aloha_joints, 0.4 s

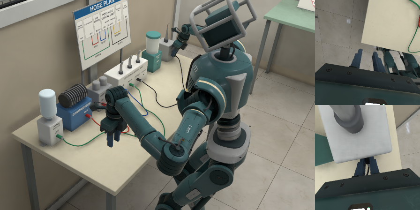R joints 38 76 -45 51 92 -58 -20, 437 -700 849, 35 -8 -93, -20 -98 1, 14. L joints 129 95 -114 125 -84 101 -160, 318 401 1025, 4 -2 -100, -19 -98 1, 31. Torso joints 397. Base. Camera -158 1400 1977, 25 -78 -57, -93 -36 8
[2.247, 1.650, -1.995, 2.175, -1.474, 1.760, -2.787, 0.28, 0.655, 1.321, -0.789, 0.896, 1.605, -1.005, -0.348, 0.12, 0.397, 0.000, 0.000, 0.000]

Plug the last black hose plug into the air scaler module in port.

[2.247, 1.649, -1.995, 2.174, -1.474, 1.760, -2.788, 0.28, 0.653, 1.319, -0.786, 0.889, 1.615, -1.010, -0.356, 0.28, 0.397, 0.000, 0.000, -0.001]
